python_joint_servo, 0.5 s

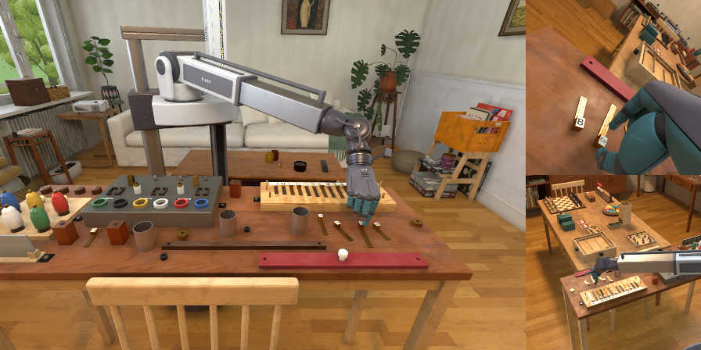R joints -33 81 277 -37 -61 68, 806 378 34, 3 -2 -100, 93 -38 3, 12, tips 15 26 122, 15 69 123, 6 36 87, -8 32 78, -18 32 70. Torso joints 706. Base. Camera 1240 -68 426, -84 31 -44, 34 94 2
arm.servo_j([-0.579, 1.406, 0.277, -0.644, -1.066, 1.185])
arm.gripper.move(0.012)
arm.move_thumb(0.015, 0.026, 0.122)
arm.move_index(0.015, 0.069, 0.123)
arm.move_middle(0.006, 0.036, 0.087)
arm.move_ring(-0.008, 0.032, 0.078)
arm.move_little(-0.018, 0.032, 0.070)
torso.move(0.706)
base.move(0.000, 0.000, 0.000)

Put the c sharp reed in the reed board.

arm.servo_j([-0.579, 1.387, 0.279, -0.650, -1.051, 1.199])
arm.gripper.move(0.007)
arm.move_thumb(0.015, 0.030, 0.122)
arm.move_index(0.016, 0.064, 0.122)
arm.move_ring(-0.008, 0.031, 0.078)
